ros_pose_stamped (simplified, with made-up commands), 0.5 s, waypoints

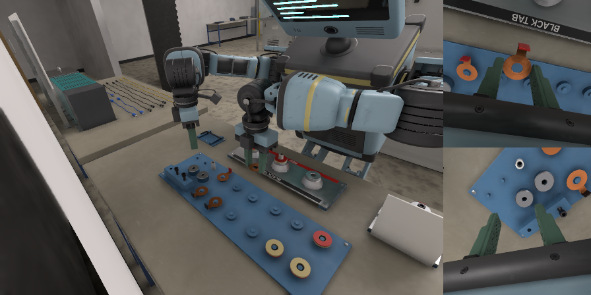R 561 -212 1002, -1 -1 -100, 52 86 -1, 48. L 483 -27 954, 0 0 -100, 1 100 0, 37. Base. Camera 882 293 1347, -55 -64 -54, -72 69 -7
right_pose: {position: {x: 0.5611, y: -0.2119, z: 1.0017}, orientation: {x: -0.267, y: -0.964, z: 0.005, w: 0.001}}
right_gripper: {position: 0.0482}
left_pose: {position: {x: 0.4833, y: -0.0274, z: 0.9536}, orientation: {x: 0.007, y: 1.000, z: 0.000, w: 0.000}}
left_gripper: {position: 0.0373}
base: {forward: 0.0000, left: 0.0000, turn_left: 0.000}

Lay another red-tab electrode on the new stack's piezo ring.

right_pose: {position: {x: 0.5608, y: -0.2123, z: 1.0017}, orientation: {x: -0.267, y: -0.964, z: 0.006, w: 0.001}}
left_pose: {position: {x: 0.4033, y: 0.0040, z: 0.9628}, orientation: {x: 0.003, y: 1.000, z: 0.000, w: -0.005}}
left_gripper: {position: 0.0324}
base: {forward: -0.0001, left: -0.0002, turn_left: 0.000}
